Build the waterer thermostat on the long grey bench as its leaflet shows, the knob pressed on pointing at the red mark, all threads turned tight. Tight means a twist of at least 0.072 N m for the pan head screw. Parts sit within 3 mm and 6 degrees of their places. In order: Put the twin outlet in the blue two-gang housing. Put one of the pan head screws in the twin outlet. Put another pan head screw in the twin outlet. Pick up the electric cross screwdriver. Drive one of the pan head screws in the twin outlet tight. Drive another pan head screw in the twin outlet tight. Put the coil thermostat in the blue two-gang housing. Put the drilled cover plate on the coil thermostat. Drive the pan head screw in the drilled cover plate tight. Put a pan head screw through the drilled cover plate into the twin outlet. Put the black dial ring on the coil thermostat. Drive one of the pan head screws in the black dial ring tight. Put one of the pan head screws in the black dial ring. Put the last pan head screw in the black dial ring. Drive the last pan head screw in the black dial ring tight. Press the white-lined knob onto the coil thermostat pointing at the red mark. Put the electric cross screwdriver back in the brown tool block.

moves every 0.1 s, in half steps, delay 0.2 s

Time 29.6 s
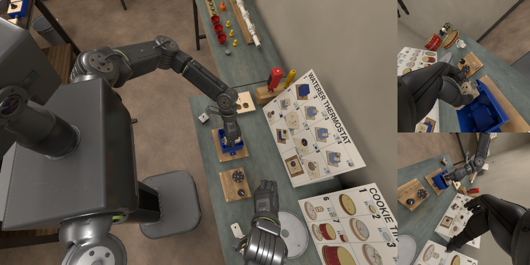C566 R545662265550587506488500599081t513490603i518589604m503590605r490590602l476588586e495619174 L524710334500600501478499598025t513481604i520442605m505442605r491464547l482465543e462643396

L497504503498510499500
L497504503498510499500
L495502503498508499500
hold
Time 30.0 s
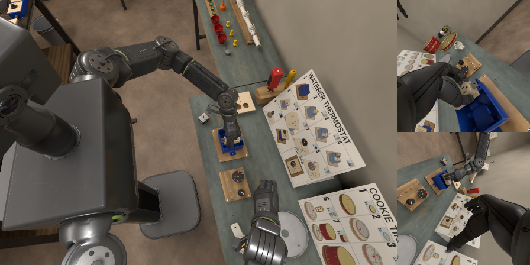C566 R545662265550587506488500599081t513490603i518589604m503590605r489590602l476588586e495619174 L523711335501600500483500599025t513481604i520442605m505442605r491464547l482465543e462643395

hold
hold
hold
L500502500498494499500
L502504501498488499500
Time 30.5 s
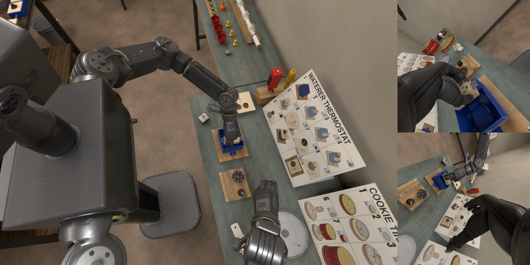C566 R545662265550587506488500599081t513490603i518589604m503590605r489590602l476588586e495619174 L523712335501600499486501599025t513481604i520442605m505442605r491464547l482465543e462644395

L502506501498488499500
L500506500
hold
L498502499
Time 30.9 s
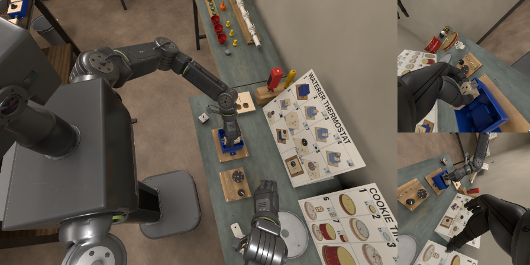C566 R545662265550587506488500599081t513490603i518589604m503590605r489590602l476588586e495619174 L524712335501600498481502598025t513481604i520442605m505442605r491464547l482465543e461644395

hold
hold
L498508499
L498514499
L498520499
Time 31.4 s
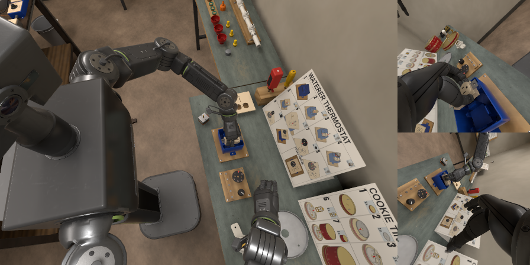C566 R545662265550587506488500599081t513490603i518589604m503590605r489590602l476588586e495619174 L524713335501600498480502598025t513481604i520442605m505442605r491464547l482465543e461644395

L496524501
L494524500t504477493i499511498
L493524502t503476493
hold
